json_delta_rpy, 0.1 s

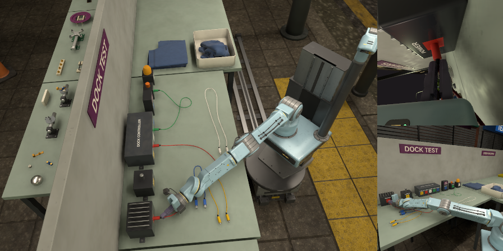R 975 52 44, 99 6 -12, -12 0 -99, 5. Base. Camera 1163 556 1297, -37 -52 -77, -78 62 -5

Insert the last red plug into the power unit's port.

{"arm": {"position": {"x": 0.4, "y": -1.4, "z": -0.1}, "grip": 0.00}}
